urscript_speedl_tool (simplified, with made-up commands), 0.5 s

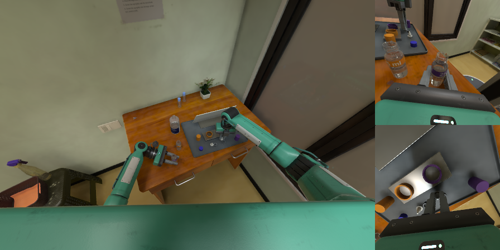R 220 740 479, 0 100 -1, 100 0 -5, 11. L -66 755 332, 93 33 -15, -16 1 -99, 31. Base. Head -1 52. Camera 776, 0 79 62, 100 0 0

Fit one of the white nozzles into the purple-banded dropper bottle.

right: speedl(in_tool([-0.049, -0.088, -0.117, 0.00, 0.00, -0.19]), a=5)
right: rq_move(236)
left: speedl(in_tool([0.000, 0.000, 0.001, 0.00, 0.01, 0.00]), a=5)
left: rq_move(195)
set_base([0.000, 0.000, 0.000])
set_head([0.00, 0.00])
